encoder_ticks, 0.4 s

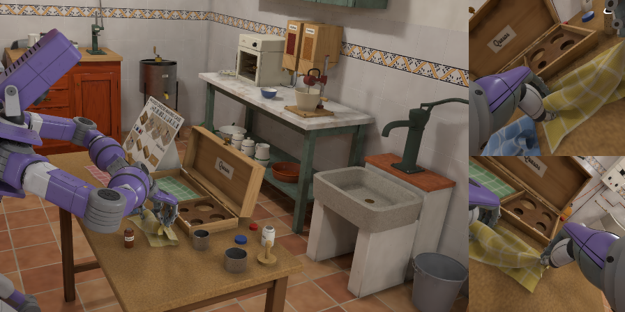R joints 98 58 -83 120 41 -70 68, 518 -186 77, 2 0 -100, 100 2 2, 0, tips 15 40 125, 21 51 126, 4 49 125, -13 47 122. L joints 101 21 -97 101 33 -77 90, 530 -19 16, 2 0 -100, -100 2 -2, 34, tips 15 -19 125, 21 -67 125, 4 -69 125, -12 -66 122. Torso joints 412. Base. Camera -39 -1528 877, 48 80 -35, 87 -49 8
3162,2706,1107,3411,2519,1251,2819,0,15,40,125,21,51,126,4,49,125,-13,47,122,3198,2283,943,3196,2424,1169,3067,34,15,-19,125,21,-67,125,4,-69,125,-12,-66,122,412,0,0,2048

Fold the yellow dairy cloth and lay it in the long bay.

3162,2706,1107,3410,2519,1251,2818,0,19,75,107,19,31,117,5,40,120,-13,47,122,3195,2284,941,3193,2422,1171,3067,26,15,-22,125,21,-62,125,4,-62,125,-13,-57,122,412,0,0,2048
